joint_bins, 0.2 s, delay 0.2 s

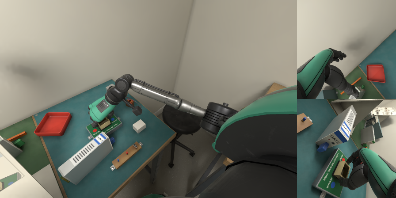R joints 36 35 -43 102 71 -69 -68, 466 -56 53, 34 6 -94, -21 98 -1, 27, tips 15 17 124, 15 73 125, 6 45 63, -10 42 56, -22 42 51. L joints 76 36 -43 98 50 -101 40, 560 172 334, 0 0 -100, -100 0 0, 96, tips 15 12 123, 21 -106 124, 4 -106 125, -13 -107 122, -28 -104 102. Torso joints 318. Base. Camera 95 -43 526, 59 -38 -71, -52 -85 3

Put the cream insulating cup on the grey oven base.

129 128 128 127 128 128 128 31 128 128 128 128 128 128 128 128 128 128 128 128 128 128 128 128 128 128 128 128 128 128 255 128 128 128 128 128 128 128 128 128 128 128 128 128 128 128 128 128 128 128
